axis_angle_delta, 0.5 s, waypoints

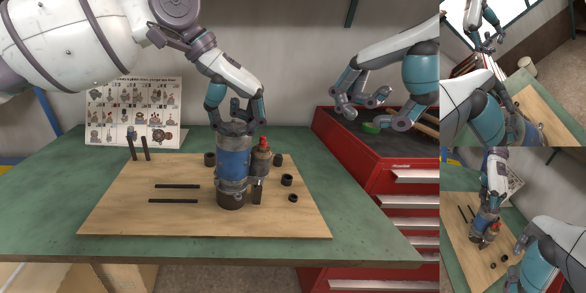R 569 -240 298, 0 0 -100, 85 53 0, 12, tips 24 36 134, 26 81 136, 9 54 93. L 632 -22 242, 0 1 -100, 9 100 1, 0, tips 24 -44 133, 28 -71 136, 9 -55 79. Base. Camera 257 2 436, 86 2 -52, 2 -100 0

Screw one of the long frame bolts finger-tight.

right position: 0.0 0.0 0.0; rotation: -0.93 -0.30 -0.22 0.1; gripper: 1.2; thumb: 0.0 0.0 0.0; index: 0.0 0.0 0.0; middle: 0.0 0.0 0.0
left position: -0.1 0.3 0.1; rotation: -0.01 -0.01 1.00 49.3; gripper: 0.5; thumb: 0.0 0.3 0.0; index: -0.2 -0.6 -0.1; middle: 0.0 0.1 1.2
base: 0.0 0.0 0.0
